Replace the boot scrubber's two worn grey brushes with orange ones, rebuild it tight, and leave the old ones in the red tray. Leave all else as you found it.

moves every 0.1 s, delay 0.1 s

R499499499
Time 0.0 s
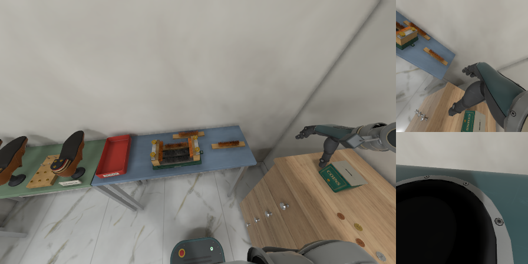C548 R596595315500600501488499599096t515488623i521606624m504606625r487607622l472604602e613594225

B501503499
B504512497
B508524495
B512537493
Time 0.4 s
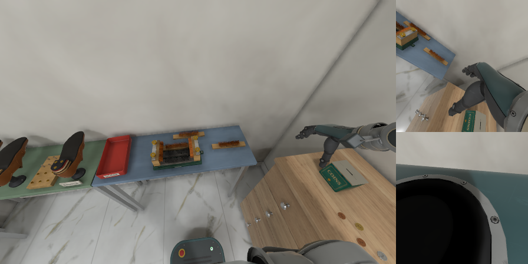C548 R596595315499600501488499599096t515488623i521606624m504606625r487607622l472604602e613594226

R494499501 B516547490
B519555488
B521560487
B522563487
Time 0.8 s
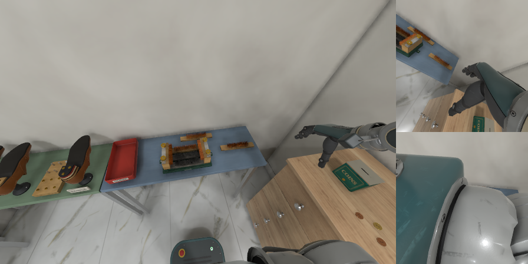C548 R595595315500600501488499599096t515488623i521606624m504606625r487607622l472604602e616593225

B522564486
B521562487
B519557488
B517550489
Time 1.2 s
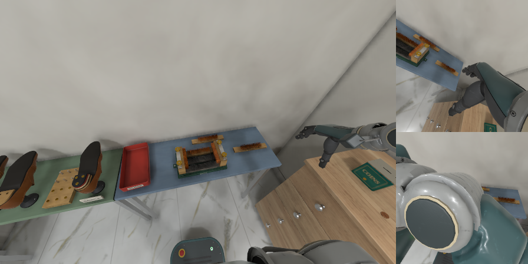C548 R596595315500600501488499599096t515488623i521606624m504606625r487607622l472604602e617594225

B514541491
B510531493
B506519496
hold
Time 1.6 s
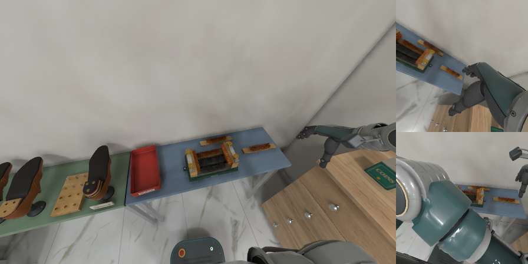C548 R597595315500600501488499599096t515488623i521606624m504606625r487607622l472604602e615594225

hold
hold
hold
hold
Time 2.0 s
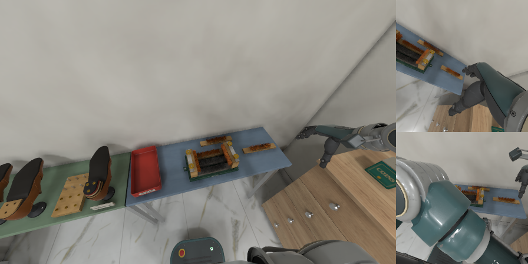C548 R597595315499600501488499599096t515488623i521606624m504606625r487607622l472604602e612594225

hold
hold
hold
hold
